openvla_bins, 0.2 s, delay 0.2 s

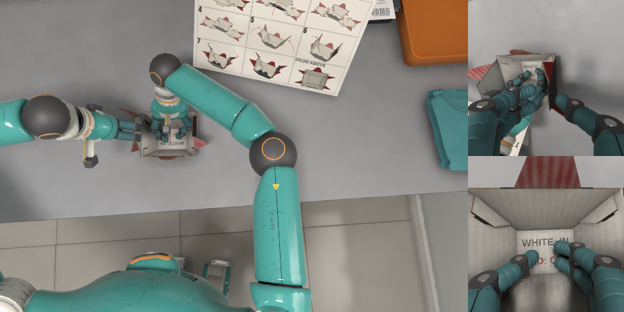R -168 -58 965, -9 54 83, -99 -1 -10, 18, tips 0 -17 145, 12 18 147, -12 17 146. L -249 -54 816, 26 4 96, -96 -8 27, 23, tips 0 20 146, 12 -20 147, -12 -19 147. Base. Camera 1772, 0 -21 -98

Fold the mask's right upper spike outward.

128 128 128 128 128 128 38 128 128 128 128 128 128 128 128 128 130 132 127 141 126 154 46 128 128 128 128 128 128 128 128 128 128 128 128
